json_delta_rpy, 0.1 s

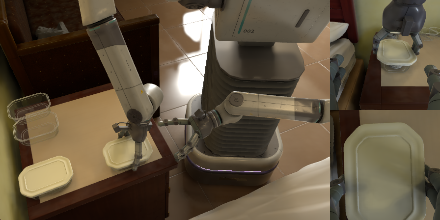R 435 -462 591, 15 -31 -94, -90 -43 0, 110, tips 0 -66 146, 12 63 147, -12 60 147. L 411 -321 635, 39 -89 -23, -91 -40 0, 126, tips 0 75 146, 12 -74 146, -12 -74 146. Camera 1012 -318 1424, -68 -2 -73, -4 100 1

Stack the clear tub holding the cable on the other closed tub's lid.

{"right": {"position": {"x": 0.0, "y": -0.1, "z": 5.0}, "grip": 0.75, "thumb": {"thumb_x": 0.0, "thumb_y": 1.6, "thumb_z": 0.4}, "index": {"index_x": 0.0, "index_y": -1.5, "index_z": 0.2}, "middle": {"middle_x": 0.0, "middle_y": -2.0, "middle_z": 0.2}}}
